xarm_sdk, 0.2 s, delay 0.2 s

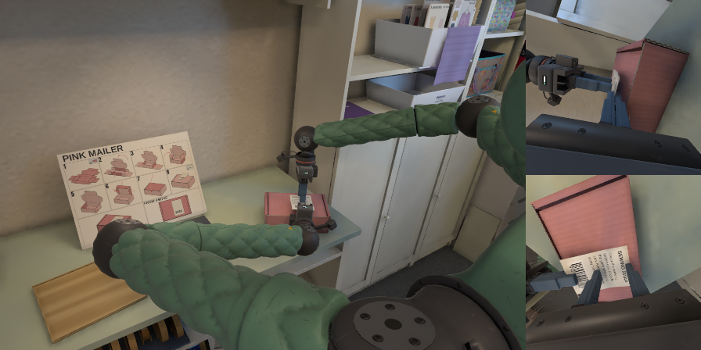R 869 -146 87, -14 7 -99, 90 -42 -16, 43. L 796 -110 85, 85 -51 -16, -14 8 -99, 0. Base. Camera -66 473 782, 78 -39 -49, -42 -91 4
right.set_servo_cartesian([868.6, -145.6, 87.0, -171.0, -0.3, 64.9])
right.set_gripper_position(331)
left.set_servo_cartesian([796.1, -109.9, 84.8, -99.3, -0.2, -121.0])
left.set_gripper_position(0)
base.move(0.0, 0.0, 0.0)

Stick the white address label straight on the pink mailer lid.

right.set_servo_cartesian([867.5, -145.9, 84.3, -170.8, -0.3, 65.0])
right.set_gripper_position(333)
left.set_servo_cartesian([796.7, -110.2, 89.7, -99.2, -0.2, -121.0])
left.set_gripper_position(100)
base.move(0.0, -0.1, 0.0)
